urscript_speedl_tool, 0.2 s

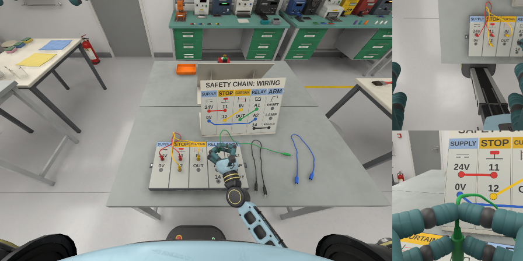R 101 542 336, -21 0 98, 98 0 21, 0, tips 19 -6 109, 19 7 109, -19 11 108, -19 -11 109. L -271 56 342, 0 100 0, 100 0 0, 112, tips 19 66 131, 19 -66 131, -19 -66 131, -19 66 131. Base. Head 0 53. Camera 1524, 0 80 60, 100 0 0

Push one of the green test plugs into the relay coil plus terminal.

speedl(in_tool([-0.022, -0.016, -0.006, -0.02, 0.00, 0.00]), a=5) # right
rq_move(254) # right
set_thumb([0.000, 0.000, 0.000]) # right
set_index([0.000, 0.000, 0.000]) # right
set_middle([0.000, 0.000, 0.000]) # right
set_ring([0.000, 0.000, 0.000]) # right
speedl(in_tool([0.000, -0.002, 0.000, 0.00, 0.00, 0.00]), a=5) # left
rq_move(0) # left
set_thumb([0.000, 0.000, 0.000]) # left
set_index([0.000, 0.000, 0.000]) # left
set_middle([0.000, 0.000, 0.000]) # left
set_ring([0.000, 0.000, 0.000]) # left
set_base([0.000, 0.000, 0.00])
set_head([0.00, 0.00])
